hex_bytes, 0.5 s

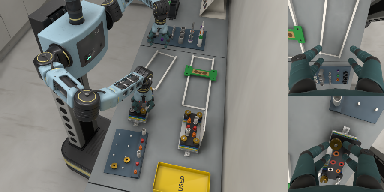R 0 1033 830, 0 100 0, -100 0 -8, 31, tips 18 -23 131, 19 24 131, -19 23 131, -19 -23 131. L 90 944 1228, 0 100 0, -97 0 22, 67, tips 19 41 131, 19 -41 131, -19 -41 131, -19 41 131. Base. Camera 1115, 0 75 66, 100 -1 0

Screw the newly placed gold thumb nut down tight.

80680F8017FE80378CBA7800800800800800800800800800800800800800800800800800800651800800800800800800800800800800800800800800800
